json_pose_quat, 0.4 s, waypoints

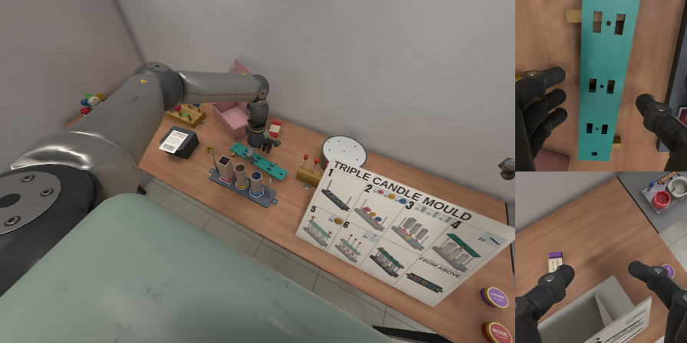R 601 -378 1133, 48 -33 -81, -49 -87 6, 52, tips 0 -36 145, 23 103 129, 0 34 146, -23 103 129. L 598 297 842, -1 -1 -100, -99 13 0, 68, tips 0 44 145, 23 -42 146, 0 -42 147, -23 -42 146. Base. Head 29 56. Camera 118 34 1534, 49 27 -83, 48 -88 0
{"right": {"position": [0.601, -0.378, 1.133], "rotation": [0.106, 0.922, -0.235, 0.290], "gripper": 0.052, "thumb": [0.000, -0.036, 0.145], "index": [0.023, 0.103, 0.129], "middle": [0.000, 0.034, 0.146], "ring": [-0.023, 0.103, 0.129]}, "left": {"position": [0.598, 0.297, 0.842], "rotation": [0.005, 0.661, -0.751, 0.002], "gripper": 0.068, "thumb": [0.000, 0.044, 0.145], "index": [0.023, -0.042, 0.146], "middle": [0.000, -0.042, 0.147], "ring": [-0.023, -0.042, 0.146]}, "base": [0.000, 0.000, 0.000], "head": [0.501, 0.980]}

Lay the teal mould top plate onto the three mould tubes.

{"right": {"position": [0.602, -0.378, 1.133], "gripper": 0.053, "index": [0.023, 0.102, 0.129], "ring": [-0.023, 0.102, 0.129]}, "left": {"position": [0.597, 0.297, 0.809], "rotation": [0.001, 0.653, -0.757, 0.002], "index": [0.023, -0.043, 0.146], "ring": [-0.023, -0.043, 0.146]}, "head": [0.500, 0.980]}
